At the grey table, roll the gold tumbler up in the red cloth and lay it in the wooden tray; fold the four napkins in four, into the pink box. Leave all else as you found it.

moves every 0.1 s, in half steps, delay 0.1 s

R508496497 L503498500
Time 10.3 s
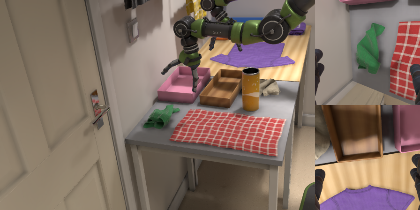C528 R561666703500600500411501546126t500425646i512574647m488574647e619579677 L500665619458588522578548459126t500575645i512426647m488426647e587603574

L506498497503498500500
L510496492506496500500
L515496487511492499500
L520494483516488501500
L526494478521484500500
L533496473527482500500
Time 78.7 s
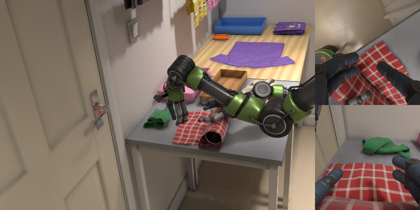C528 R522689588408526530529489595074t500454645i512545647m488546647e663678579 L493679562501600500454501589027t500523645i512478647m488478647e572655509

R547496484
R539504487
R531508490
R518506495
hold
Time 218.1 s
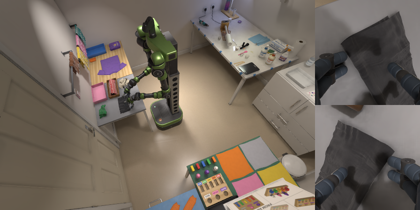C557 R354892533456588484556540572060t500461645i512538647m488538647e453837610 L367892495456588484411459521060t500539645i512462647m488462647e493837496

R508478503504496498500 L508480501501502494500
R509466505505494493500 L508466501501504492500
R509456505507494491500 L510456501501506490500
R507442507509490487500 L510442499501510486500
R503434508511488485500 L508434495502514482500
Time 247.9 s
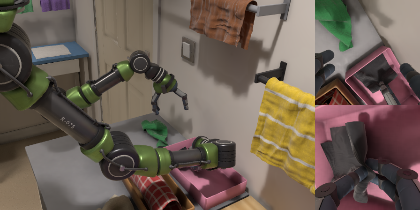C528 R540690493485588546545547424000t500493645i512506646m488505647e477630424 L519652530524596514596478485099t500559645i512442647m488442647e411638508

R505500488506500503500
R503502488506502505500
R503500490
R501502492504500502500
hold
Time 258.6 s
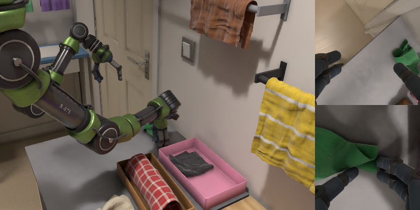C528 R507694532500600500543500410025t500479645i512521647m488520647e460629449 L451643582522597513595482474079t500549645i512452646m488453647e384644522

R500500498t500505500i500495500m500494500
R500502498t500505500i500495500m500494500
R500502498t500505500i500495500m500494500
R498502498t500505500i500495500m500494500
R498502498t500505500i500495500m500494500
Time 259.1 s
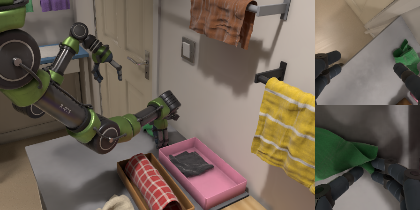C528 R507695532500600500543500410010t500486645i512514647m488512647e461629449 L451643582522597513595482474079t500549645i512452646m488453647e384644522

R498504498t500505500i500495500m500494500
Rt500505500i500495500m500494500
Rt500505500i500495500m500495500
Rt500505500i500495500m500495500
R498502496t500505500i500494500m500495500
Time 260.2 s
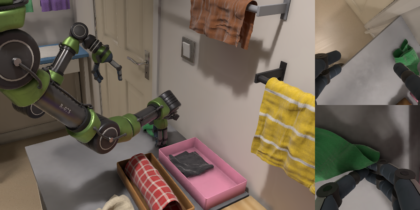C528 R507695532500600500543500410000t500494646i512505647m488502647e461629449 L451643582522597513595482474079t500549645i512452646m488453647e384644522

R498502496
hold
R498502496m500482489
hold
R498504496
hold
hold
hold
Rt500525484
hold
hold
R498502496
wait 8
R496498496
R496494498
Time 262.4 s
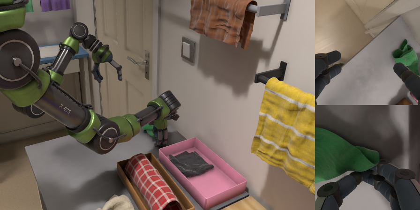C528 R507695532500600500543500410000t500496645i512504647m488498646e461629449 L451643582522597513595482474079t500549645i512452646m488453647e384644522

R494486497500502500500
R494478497
R492470497500504500500
R490466497500504500500
R488464497500504502500
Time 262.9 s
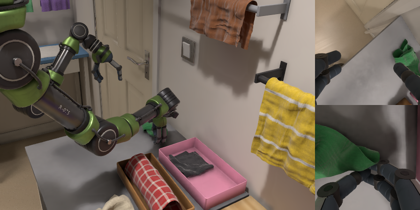C528 R506691532500600500541500409000t500496645i512505647m488498646e460630448 L451643582522597513595482474079t500549645i512452646m488453647e384644522

R488464497500504502500
R490466497500504502500
R492472497500504500500
R494478497
R496484498
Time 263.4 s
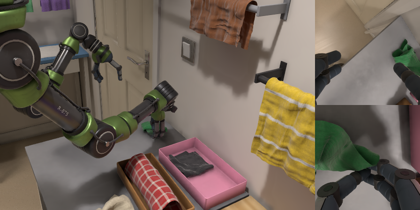C528 R504684531500600500539500408000t500496645i512505647m488498646e458631447 L451643582522597513595482474079t500549645i512452646m488453647e384644522

R498490498
R498494498
hold
hold
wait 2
R498492500500502498500
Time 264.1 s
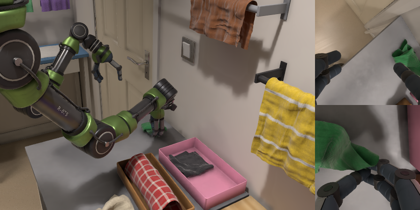C528 R504683532500600500538500408000t500496645i512505647m488498646e458631447 L451643582522597513595482474079t500549645i512452646m488453647e384644522

R496484502
R493474505502504496500
R491466507505506494500
R489456509505508490500
R485448511507508491500
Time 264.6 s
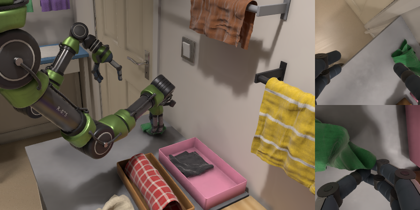C528 R503678533502600501536500407000t500496645i512505647m488498646e457632447 L451643582522597513595482474079t500549645i512452646m488453647e384644522

R483436514507508489500
R482428516509508487500
R480422518509510487500
R478424516509510487500
R481422514507508487500
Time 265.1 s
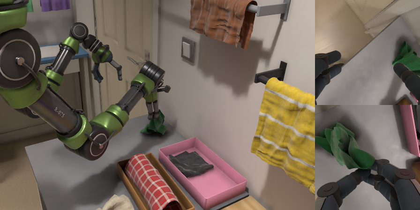C528 R499663537512599507530503405000t500496645i512504647m488498646e453633447 L451643582522597513595482474079t500549645i512452646m488453647e384644522

R481422514507508487500
R481422514509508489500
R481422514509506489500
R481422512509506489500
R481420512509506487500
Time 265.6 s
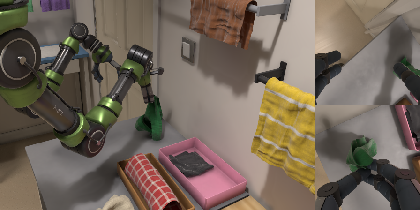C528 R496646541522597512525507403000t500496645i512504647m488498646e450633449 L451643582522597513595482474079t500549645i512452646m488453647e384644522

R479420510509506487500
R479420510509506489500
R479422510507506489500
R481422508507506489500
R479422508509506489500
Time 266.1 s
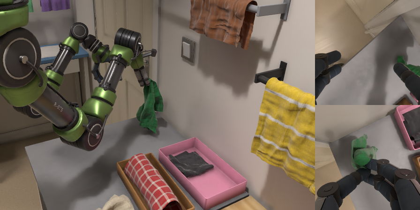C528 R491629544531593517521511403000t500496645i512504647m488498646e448631454 L451643582522597513595482474079t500549645i512452646m488453647e384644522

R479422508509506489500
R479426506509504489500
R484432505507504491500
R486440503507502493500
R486448503505502492500
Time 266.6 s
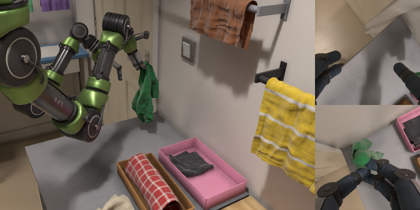C528 R488613546539589522519516403000t500496645i512504647m488498646e446627459 L451643582522597513595482474079t500549645i512452646m488453647e384644522

R488456501505502494500
R490464501505502494500
R492470499
R494478497
R496486498502500498500
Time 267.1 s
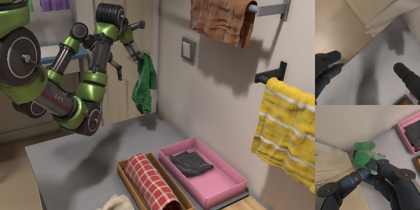C528 R485604547543587524518518403000t500496645i512504647m488498646e446625463 L451643582522597513595482474079t500549645i512452646m488453647e384644522

R498494498
hold
hold
hold
hold
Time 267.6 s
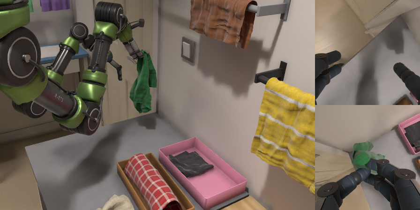C528 R485603547543587525518519403000t500496645i512504647m488498646e445624463 L451643582522597513595482474079t500549645i512452646m488453647e384644522

hold
hold
hold
hold
hold
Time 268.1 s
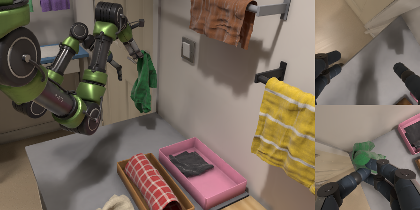C528 R485603547543587525518519403000t500496645i512504647m488498646e445624463 L451643582522597513595482474079t500549645i512452646m488453647e384644522

hold
hold
R500502502
R501506508498498500500
R503512516
R502518522498496500500
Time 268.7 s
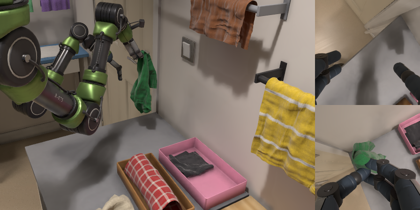C528 R485604548543587525519518403000t500496645i512504647m488498646e445624464 L451643582522597513595482474079t500549645i512452646m488453647e384644522

R501526530498496500500
R501532534498494502500
R501544536496494502500
R499554532496492502500
R494564520496492502500
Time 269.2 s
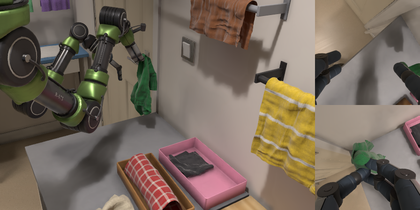C528 R486611555542588524522516404000t500496645i512504647m488498646e445623465 L451643582522597513595482474079t500549645i512452646m488453647e384644522

R489570505496494504500
R483570488495496506500
R478568480495496506500
R472564475495496506500
R470564473495498506500
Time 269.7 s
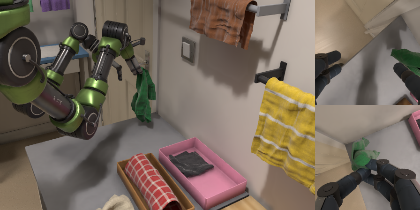C528 R483626557538590522526513404000t500496645i512504647m488498646e444627460 L451643582522597513595482474079t500549645i512452646m488453647e384644522

R469564471495498506500
R469562471495498506500
R469560467495498506500
R471560465495498508500
R470558459495498508500
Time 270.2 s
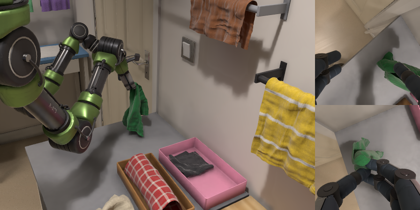C528 R477640551534592519527510404000t500496645i512504647m488498646e440634452 L451643582522597513595482474079t500549645i512452646m488453647e384644522

R470556459495498508500
R470554457495498506500
R470554455495498506500
R470554455495498506500
R468554455495498506500
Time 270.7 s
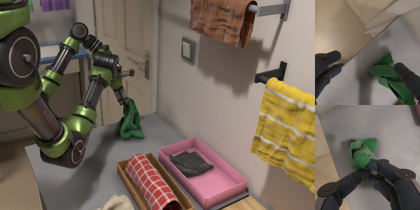C528 R470653542529594517528508404000t500496645i512504647m488498646e436640442 L451643582522597513595482474079t500549645i512452646m488453647e384644522

R468552455495496506500
R468552453
R470552453498496504500
R470552453498498504500
R470552451497498506500
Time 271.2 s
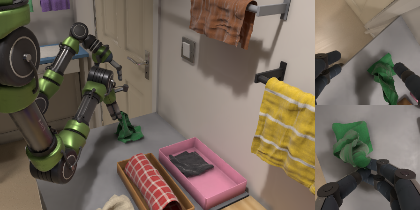C528 R463665532525596514530506405000t500496645i512504647m488498646e432644430 L451643582522597513595482474079t500549645i512452646m488453647e384644522

R468552451495498506500
R469548449
R467546449498498504500
R467542445498498504500
R465540443
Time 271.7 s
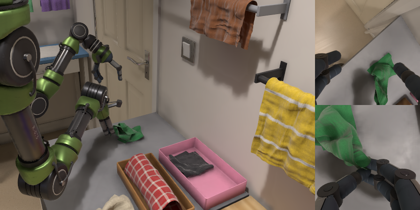C528 R457677522522597512531505405000t500496645i512504647m488498646e428647418 L451643582522597513595482474079t500549645i512452646m488453647e384644522

R463536442498500504500
R463534442
R465528447498500504500
R468524451
R472518457
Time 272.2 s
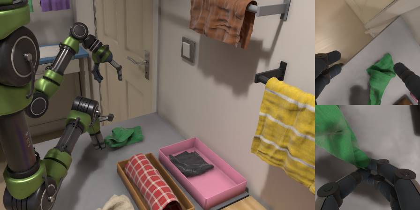C528 R449685510519598511532504405000t500496645i512504647m488498646e425648404 L451643582522597513595482474079t500549645i512452646m488453647e384644522

R477514464
R482510472500500502500
R486506479
R491504487
hold
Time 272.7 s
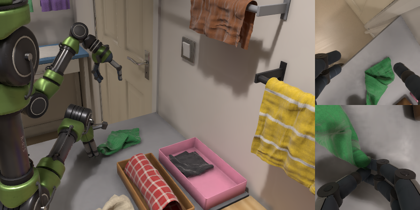C528 R444688502518598510532504405000t500496645i512504647m488498646e423648396 L451643582522597513595482474079t500549645i512452646m488453647e384644522

hold
hold
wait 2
R498498496t500520487i500482490m500486491 L505498492500502500500t500492500i500509500m500508500
R496496496t500501496i500500497m500505498 L509498487500506502500t500488500i500512500m500512500
R497496494t500479501i500518500m500521501 L518498480500510502500t500488500i500512500m500512500
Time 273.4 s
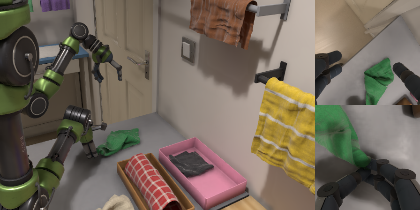C528 R444688501518598510532504405000t500496645i512504647m488499646e423648395 L452643581522597513595482473072t500546646i512456646m488456647e384644522

R497496494t500473501i500526500m500527501 L522500474500514502500t500488500i500512500m500512500
R497496492t500472502i500527501 L529502467500518504500t500488500i500512500m500512500
R495496493t500483500m500520500 L534504461500522504500t500488500i500512500m500512500
R495496493i500508500m500512500 L538506459500524504500t500496499i500503499m500503499
R495496493t500498500m500507500 L538508459500526504500t500488497i500509498m500510498
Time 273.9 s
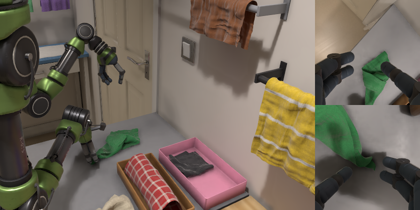C528 R443688500518598510532504405046t500467645i512532647m488528646e423648394 L458644575521597510591484461036t500527646i512474647m488473647e387644522

R497496492 L538510461499526506500t500497500i500502500m500502500
R497494492500500498500 L536514463499526506500t500488497i500509498m500510498
R497484492502500496500 L534514463500524504500t500502501i500500501m500500501
R499470492505498490500 L531516465500524504500t500503501
R501452492507498485500 L531518467500524504500
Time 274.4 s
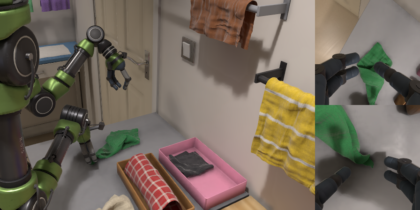C528 R442686499519598511532505405049t500466645i512533647m488532646e423648393 L466647567519598506582488444023t500520644i512479645m488480646e391643522

R501436490510496479500 L531522467500526504500
R503426488515492473500 L529524469500526504500m500499500
R505422484517488469500 L527524470499526506500
R511428485519484470500 L524526474499524506500
R513436487521482472500 L522528474499524506500
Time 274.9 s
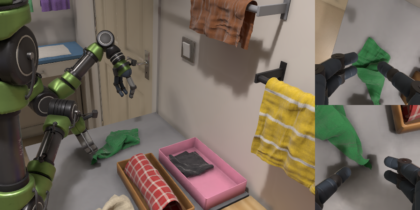C528 R444671497535591522538507408049t500466645i512533647m488532646e423647387 L473652560515599502570491429029t500524645i512477646m488477647e395642522

R517446490522478474500 L520532476500524504500
R519454492524476476500 L520532478500524504500
R521460492524474478500 L518532482498524504500
R523462494524472480500 L516534483498526504500
R525466494524472480500 L513536485500526504500
